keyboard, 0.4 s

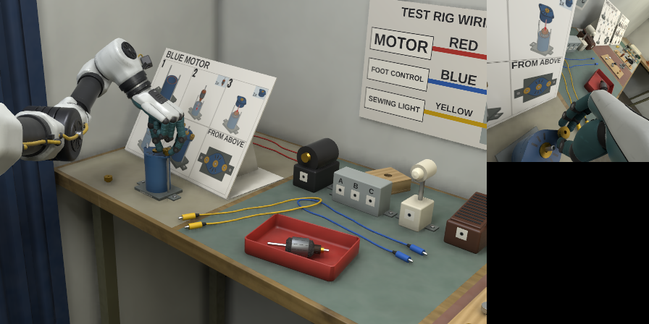R -162 497 1307, 0 100 0, 95 0 -30, 15, tips 14 30 124, 24 59 126, 6 60 126, -10 42 57, -22 40 52. Base. Camera 1477, 1 38 93, 100 -2 0

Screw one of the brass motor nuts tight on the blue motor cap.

> q34 z7 thumb 1 0 0 index 0 5 0 middle 0 3 0 ring 0 -1 2 little 1 0 2
